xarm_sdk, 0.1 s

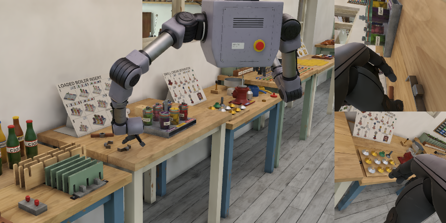R 496 -329 317, 6 0 -100, 100 0 6, 96, tips 15 -12 123, 26 105 124, 5 106 125, -16 106 122, -40 102 103. L 216 443 57, 55 47 -69, -75 63 -17, 19, tips 15 -23 124, 22 -69 126, 5 -44 74, -11 -40 66, -27 -38 59. Base. Camera -1563 607 709, 94 -19 -28, -19 -98 2
right.set_servo_cartesian([496.0, -329.4, 317.1, 176.4, -0.1, 90.0])
right.set_gripper_position(850)
right.move_thumb(15.0, -12.1, 123.1)
right.move_index(25.9, 105.4, 124.4)
right.move_middle(5.0, 106.3, 125.3)
right.move_ring(-16.1, 106.2, 121.7)
right.move_little(-39.7, 102.0, 103.2)
left.set_servo_cartesian([216.4, 443.4, 56.5, -166.0, 44.9, -120.1])
left.set_gripper_position(166)
left.move_thumb(14.8, -22.8, 124.4)
left.move_index(22.5, -69.5, 125.9)
left.move_middle(5.0, -43.6, 74.3)
left.move_ring(-11.3, -40.5, 65.7)
left.move_little(-27.1, -37.7, 59.4)
base.move(0.0, 0.0, 0.0)

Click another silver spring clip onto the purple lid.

right.set_servo_cartesian([495.9, -329.5, 317.1, 176.4, -0.1, 90.0])
right.move_thumb(15.0, -12.0, 123.1)
left.set_servo_cartesian([216.4, 443.3, 49.6, -167.8, 43.8, -122.6])
left.set_gripper_position(165)
left.move_thumb(14.9, -22.9, 124.4)
left.move_index(22.6, -69.5, 125.8)
left.move_middle(5.0, -43.8, 73.7)
left.move_ring(-11.6, -40.7, 65.6)
left.move_little(-27.2, -37.9, 59.3)
base.move(0.0, -0.2, 0.0)
